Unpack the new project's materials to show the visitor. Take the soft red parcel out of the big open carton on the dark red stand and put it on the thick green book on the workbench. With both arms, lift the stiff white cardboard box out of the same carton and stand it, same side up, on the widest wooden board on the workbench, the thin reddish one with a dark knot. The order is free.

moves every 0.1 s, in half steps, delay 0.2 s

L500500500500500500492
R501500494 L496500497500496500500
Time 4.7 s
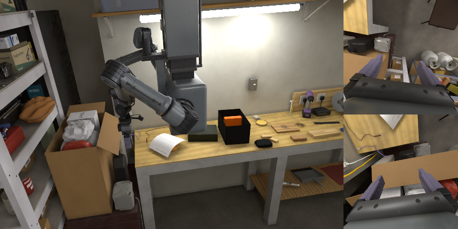C526 R389673658500600500514500401094e457584678 L425688550500600500514500401094e437570492

R500502486500498500500e497488493 L491500492500488500500
R500504474500494500500e492478485 L483500483498478502500
R501504460500492500500e489478482 L474502475497466504500
R501506445500488500500e483484481 L465502466497452504500
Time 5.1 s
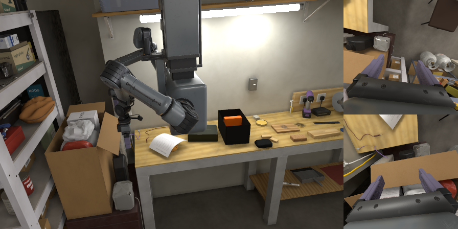C526 R389674656500600500516500401094e457583677 L424688549500600500520500402086e437570491

R501508431500486500500 L456502458497440504500
R503508421500484500500 L451502453495432505500
R502508417500484500500 L447502451495428505500
R502508415498484500500e463494476 L446502448497426508500
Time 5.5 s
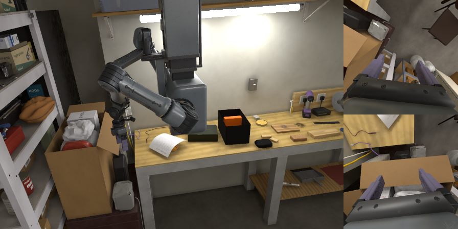C526 R389675643500600500525500403094e453579673 L416688541498600497556499417086e436572486

R502510415498484500500e462496473 L446502446497428508500
R504510417500484500500 L448502449499428508500
R503508421500484500500 L447502451498428510500
R502506429498486500500 L447502451498428512500
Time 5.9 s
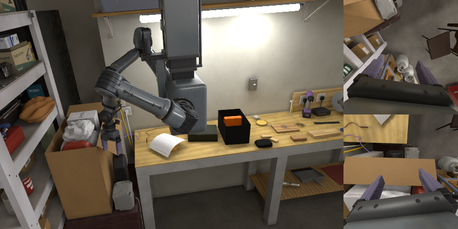C526 R390677624500600500537500407094e445577667 L404689530496600493592501460086e433575480

R502506441498488500500 L447502451498428512500
R501506456498492500500 L448502449498428512500e495514481
R501504472500494500500e484506489 L448502449500428512500e495516483
R500502486e490510498 L447502451500428514500
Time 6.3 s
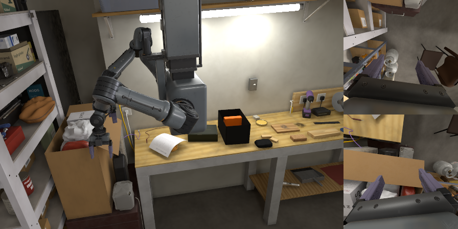C526 R390679611500600500545500411094e437574658 L394689520493599489599507508086e431580474

L447502451502428514500
L448502449502428514500
L446500448502428514500
L445502450501430516500
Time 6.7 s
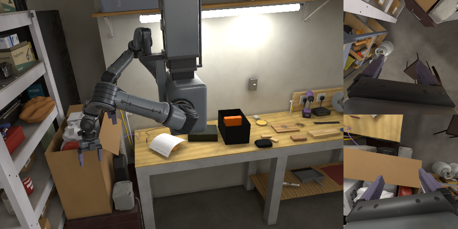C526 R390679607500600500547500412094e435575656 L381690507491598485575517564086e430584469

L447502451501430518500
L448502449501430518500
L447502451503430519500
L447502451505430519500
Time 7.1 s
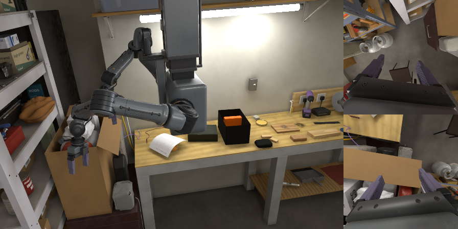C526 R390679607500600500547500412094e435575656 L370690497489598481534522591086e428590467

L446502448505430521500e492522501
L448502449503430521500
L449500453503432521500
R500500500 L456502458505442519500
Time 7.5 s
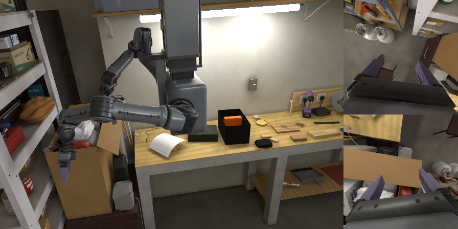C526 R390679607500600500547500412094e435575656 L359690486486596477480520596086e426596466

L463500465504452515500
L472500475502464511500
L482500485501478508500
L491500490501488506500
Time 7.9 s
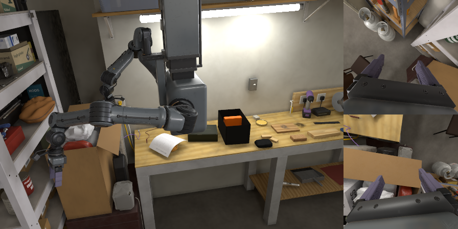C526 R390679607500600500547500412094e435575656 L348691476485595473434511575086e424602468

hold
L498500500
hold
hold
B500500496
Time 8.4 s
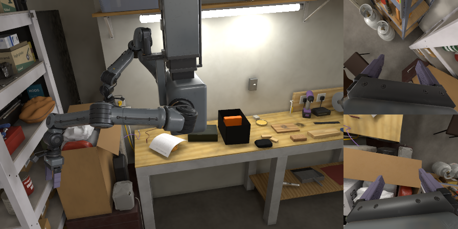C526 R390679607500600500547500412094e435575656 L346691474484595473428508569086e423604469

B500500487
B500500474
B500500461
B500500449
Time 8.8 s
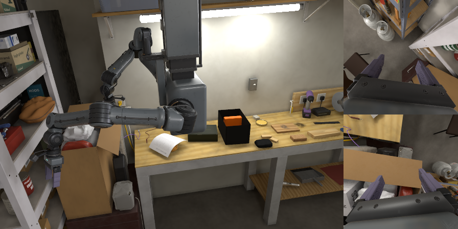C526 R391679609500600500546500411094e437575658 L345691477483595473430508571086e422604470

B500500440
B500500433
B500500429
B500500426
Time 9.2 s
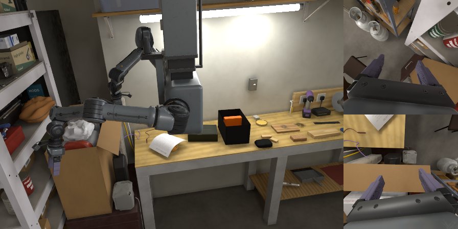C526 R401679625500600500532500405094e454575666 L336691501480595476441508580086e411604483

B500500426
B500500428
B500500433
B500500440
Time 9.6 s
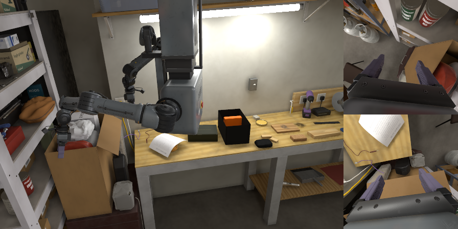C526 R421679646500600500511500401094e481575675 L330691540475595481460508591086e399604506

B500500449
B500500460
B500500473
B500500486
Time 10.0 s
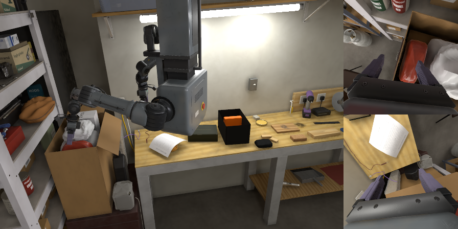C526 R441679660500600500492500400094e505575677 L332691573472595486478508597086e393604526

hold
hold
hold
hold
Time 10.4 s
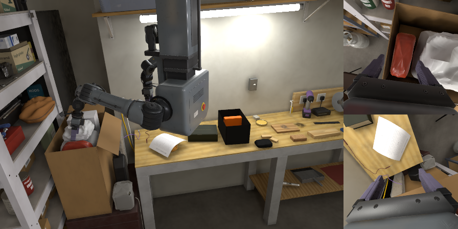C526 R447679664500600500487500401094e512575677 L333691582471595487483508598086e392604532

L498512502
L495526503
L493544505
L490556509
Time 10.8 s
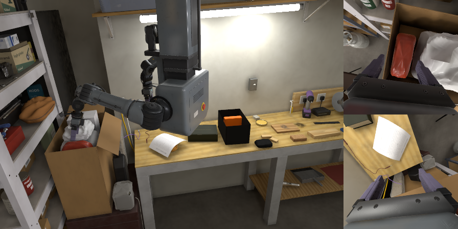C526 R447679663500600500487500401094e512575677 L333691582471595487483508598086e392604532

L491560507
L491556505500502500500
L492550501
L494544499
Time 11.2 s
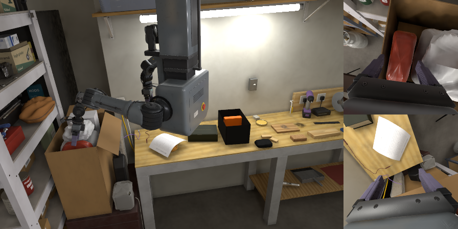C526 R447679663500600500487500401094e512575677 L331703583471595487483508598086e393613536

L494540499e501536508
L494538499e503538507
L496530499
L498518500
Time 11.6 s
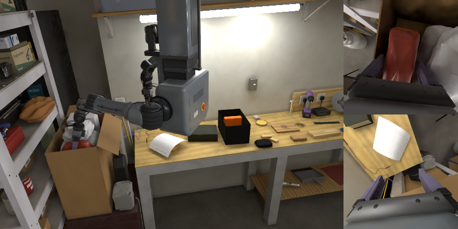C526 R447679663500600500487500401094e512575677 L330713583471595487484508598086e394621539

hold
hold
L500500502
hold
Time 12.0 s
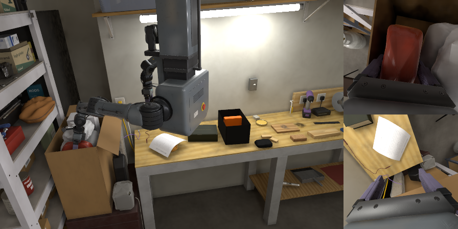C526 R447679663500600500487500401094e512575677 L329717583471595487483508598086e394625540

hold
L500500500500500500497
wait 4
L500500500500500500497
hold
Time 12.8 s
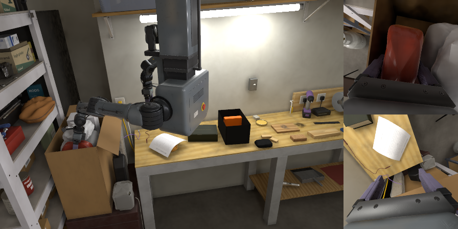C526 R447679663500600500487500401094e512575677 L329717583471595487483508598083e394625540

L500502502500500500497
hold
L500500502500500500497
hold
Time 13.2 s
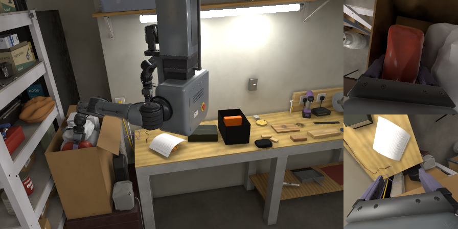C526 R447679663500600500487500401094e512575677 L329717583471595487483508598078e394625540

L500502500500500500497
hold
L500500502502500500497
hold
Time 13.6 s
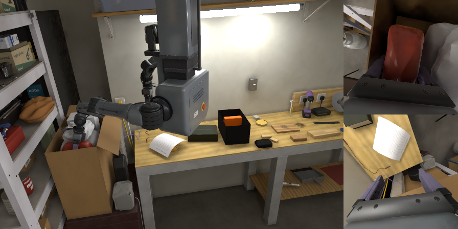C526 R447679663500600500487500401094e512575677 L329717583471595487483509598075e395625541

L500500500500500500497
hold
L500494502502500500497
L500484502
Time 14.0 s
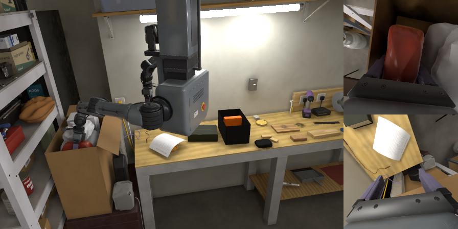C526 R447679663500600500487500401094e512575677 L329717583471595487483509598073e394625540

L500464502500500500497
L498442500
L500424500500500500497
L506408501
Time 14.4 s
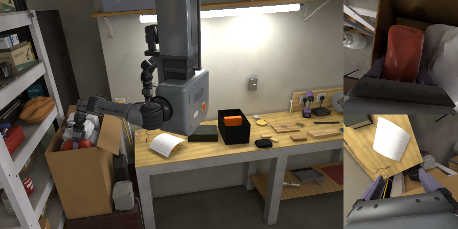C526 R447679663500600500487500401094e512575677 L330714583471595487484508598072e394622539

L510396502
L512394502
L522398504
L534406506e512428486
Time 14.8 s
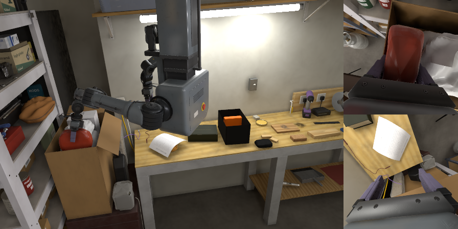C526 R447679663500600500487500401094e512575677 L331693584471595487484508598072e393610535

L550416506500498500500e518418487
L560428508500496500497e526418490
L554448505500490500500e527436496
L543468499500482500500e522458504
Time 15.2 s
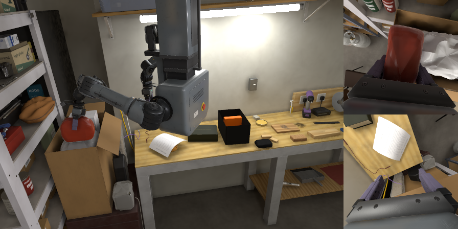C526 R447679663500600500487500401094e512575677 L340673585471595487483508598072e395595532

L527484494502472500500e517476509
L513492492504466503500e510490512
L510496491502466502500e508496513
L510496491502466500500e510494514
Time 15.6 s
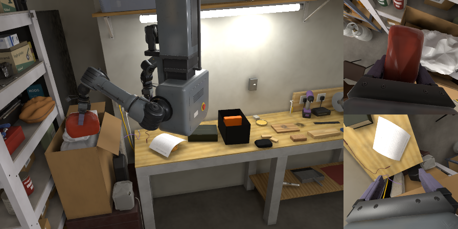C526 R447679663500600500487500401094e512575677 L348668584472595484467506594072e400584532

L509498493504466501500e506498511
L509498493504466503500e508498512
L510496491502466502500e510494512
L510496491502466502500e510492512
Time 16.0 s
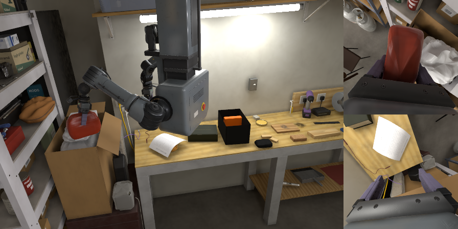C526 R447679663500600500487500401094e512575677 L350668583476595479443504582072e401584534

L508496491502466502500e511492510
L509498493502470500500e507498507
L507498495502478500500e502502502
L505498497502486500500
